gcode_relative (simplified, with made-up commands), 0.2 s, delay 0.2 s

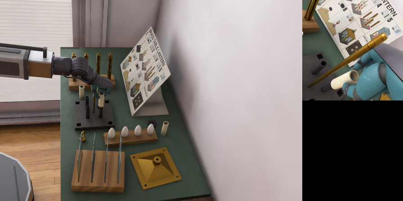R 678 -111 948, 1 -5 -100, 97 26 0, 3, tips 15 31 122, 16 66 123, 7 33 70, -8 29 65, -17 31 57. Base. Camera 348 -1104 1906, 38 63 -67, 91 -39 15

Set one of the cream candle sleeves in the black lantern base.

G91 G1 X-0.4 Y0.1 Z-3.2 A0.0 B0.0 C0.0 S0.0
